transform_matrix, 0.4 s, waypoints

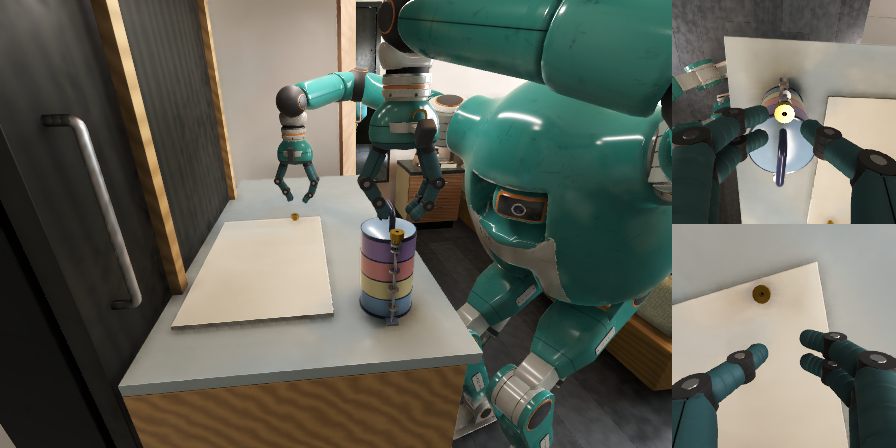R 446 -389 792, 0 0 -100, -85 52 0, 26, tips 0 -22 146, 12 21 146, -12 21 147. L 431 42 902, 0 0 -100, 94 -33 0, 27, tips 0 23 146, 12 -21 147, -12 -21 147. Base. Camera 694 406 1077, -37 -83 -41, -91 42 -2
right matrix: -0.524 -0.852 0.003 0.446 -0.852 0.524 0.004 -0.389 -0.006 -0.001 -1.000 0.792; gripper: 0.026; thumb: 0.000 -0.022 0.146; index: 0.012 0.021 0.146; middle: -0.012 0.021 0.147
left matrix: 0.334 0.943 0.001 0.431 0.943 -0.334 0.003 0.042 0.003 0.000 -1.000 0.902; gripper: 0.027; thumb: 0.000 0.023 0.146; index: 0.012 -0.021 0.147; middle: -0.012 -0.021 0.147
base: 0.000 0.000 0.000

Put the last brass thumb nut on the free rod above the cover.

right matrix: -0.524 -0.852 0.005 0.447 -0.852 0.524 0.001 -0.437 -0.004 -0.004 -1.000 0.763; gripper: 0.027; middle: -0.012 0.021 0.146
left matrix: 0.334 0.943 0.001 0.431 0.943 -0.334 0.004 0.042 0.004 0.000 -1.000 0.902; gripper: 0.028; thumb: 0.000 0.023 0.145
